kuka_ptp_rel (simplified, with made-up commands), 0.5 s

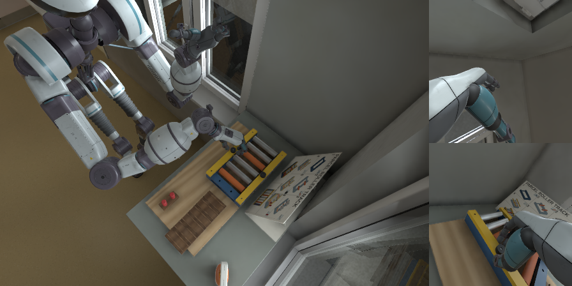R joints 79 15 -59 98 27 -77 39, 765 146 890, 9 4 -99, 90 43 10, 34, tips 21 31 153, 30 85 155, 6 85 154. L joints 54 5 -5 138 11 -24 114, 585 127 1449, 18 -66 73, -78 -55 -30, 119, tips 21 14 152, 30 -130 154, 6 -130 154. Torso joints 436. Base. Camera 1028 -362 1937, -29 39 -87, 78 62 2

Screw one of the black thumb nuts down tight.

R: GRIP(23.8)
R: SET_thumb({thumb_x 0.0, thumb_y 4.9, thumb_z 0.1})
R: SET_index({index_x -0.8, index_y -4.9, index_z 0.0})
R: SET_middle({middle_x 0.0, middle_y -5.1, middle_z 0.0})
L: PTP_REL {A1 -0.01, A2 0.03, A3 0.05, A4 0.05, A5 0.03, A6 -0.01, A7 0.03}
